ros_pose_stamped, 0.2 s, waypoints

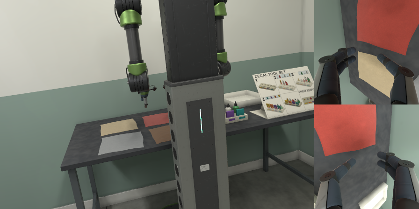R 432 -52 952, 56 -2 -83, 83 -3 56, 50, tips 0 -34 145, 12 33 147, -12 33 146. L 440 161 952, 56 -1 -83, -83 3 -56, 50, tips 0 34 145, 12 -33 147, -12 -33 147. Base. Camera -1140 373 1331, 95 -18 -25, -21 -97 -12
right_pose: {position: {x: 0.4325, y: -0.0520, z: 0.9523}, orientation: {x: 0.687, y: 0.665, z: 0.204, w: 0.208}}
right_gripper: {position: 0.0498}
right_thumb: {thumb_x: 0.0000, thumb_y: -0.0341, thumb_z: 0.1454}
right_index: {index_x: 0.0115, index_y: 0.0329, index_z: 0.1467}
right_middle: {middle_x: -0.0115, middle_y: 0.0328, middle_z: 0.1465}
left_pose: {position: {x: 0.4404, y: 0.1614, z: 0.9516}, orientation: {x: -0.663, y: 0.689, z: -0.208, w: 0.205}}
left_gripper: {position: 0.0502}
left_thumb: {thumb_x: 0.0000, thumb_y: 0.0343, thumb_z: 0.1453}
left_index: {index_x: 0.0115, index_y: -0.0330, index_z: 0.1466}
left_middle: {middle_x: -0.0115, middle_y: -0.0330, middle_z: 0.1466}
base: {forward: 0.0000, left: 0.0000, turn_left: 0.000}

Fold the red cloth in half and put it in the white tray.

right_pose: {position: {x: 0.4449, y: -0.0519, z: 0.9210}, orientation: {x: 0.705, y: 0.676, z: 0.150, w: 0.154}}
right_gripper: {position: 0.0503}
right_thumb: {thumb_x: 0.0000, thumb_y: -0.0340, thumb_z: 0.1455}
right_index: {index_x: 0.0115, index_y: 0.0328, index_z: 0.1467}
right_middle: {middle_x: -0.0115, middle_y: 0.0324, middle_z: 0.1465}
left_pose: {position: {x: 0.4534, y: 0.1601, z: 0.9202}, orientation: {x: -0.675, y: 0.706, z: -0.155, w: 0.148}}
left_gripper: {position: 0.0501}
left_thumb: {thumb_x: 0.0000, thumb_y: 0.0346, thumb_z: 0.1456}
left_index: {index_x: 0.0115, index_y: -0.0327, index_z: 0.1466}
left_middle: {middle_x: -0.0115, middle_y: -0.0327, middle_z: 0.1466}
